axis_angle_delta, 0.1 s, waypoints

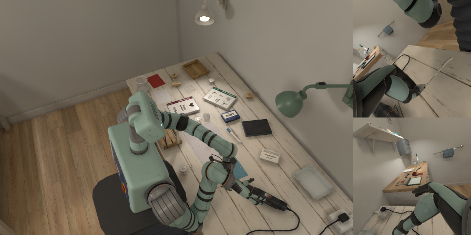R 419 -274 318, 87 -8 -49, -11 -99 -3, 81, tips 13 -10 103, 18 89 104, 3 90 105. L 388 -99 85, -8 2 -100, 21 98 0, 0, tips 13 -32 103, 15 -43 104, 4 -41 104. Base. Camera -72 -748 1462, 23 64 -74, 92 -40 -6

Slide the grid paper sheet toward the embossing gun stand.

right position: 0.0 0.0 0.0; rotation: -0.90 0.44 -0.05 0.1
left position: 0.0 0.0 0.3; rotation: 0.02 0.28 -0.96 0.6; thumb: 0.1 -1.4 -0.5; index: 0.2 1.1 -0.5; middle: 0.0 0.5 -0.2
base: 0.0 0.0 0.0
